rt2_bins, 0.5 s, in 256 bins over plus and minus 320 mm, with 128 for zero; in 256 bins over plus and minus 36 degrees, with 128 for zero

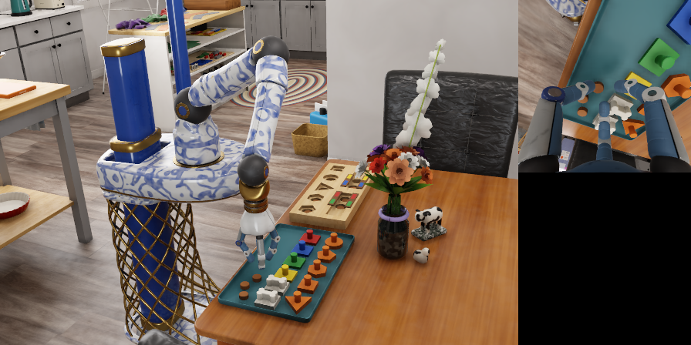R 385 -281 792, 1 1 -100, 100 0 1, 34, tips 0 -25 146, 21 13 146, -22 12 146. Base. Camera 943 -1432 1604, -39 83 -41, 91 40 -6

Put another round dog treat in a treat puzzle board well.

0 127 122 125 128 128 122 195 128 128 128 128 128 128 128 128 128 128 128 128
